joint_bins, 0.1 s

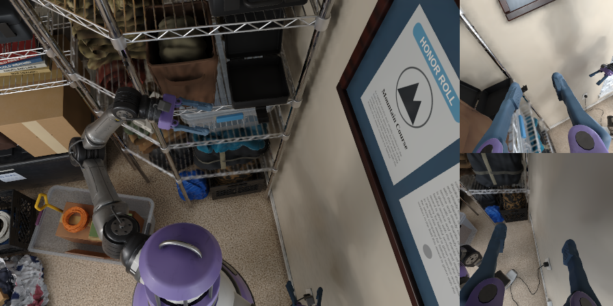R joints -45 -1 25 139 58 -63 134, 276 -278 909, 68 40 -61, 41 -90 -13, 100. L joints 62 64 -13 118 -67 66 -9, 427 234 1410, 49 -83 -26, -87 -49 -8, 56. Torso joints 327. Camera 89 -93 2257, 32 23 -92, 57 -82 -1

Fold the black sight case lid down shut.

128 128 128 128 128 128 128 255 146 121 114 124 110 136 137 143 128
